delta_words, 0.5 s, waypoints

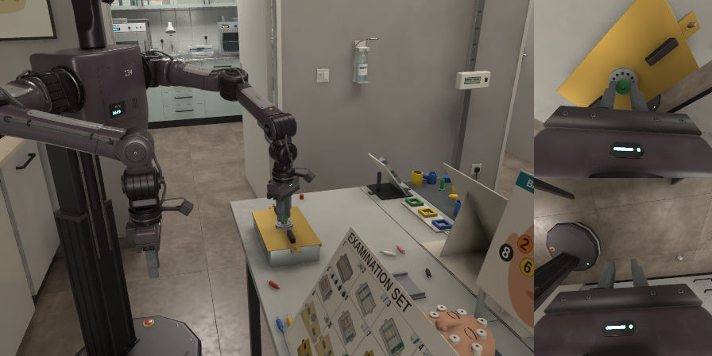R -269 546 823, 0 100 0, 19 0 -98, 28. L 36 613 1190, 0 100 -1, -57 0 -82, 25. Base. Camera 709, -1 38 93, 100 3 0

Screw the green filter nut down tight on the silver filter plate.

R right 0 L right 0 cw 58 close 8 B500500500
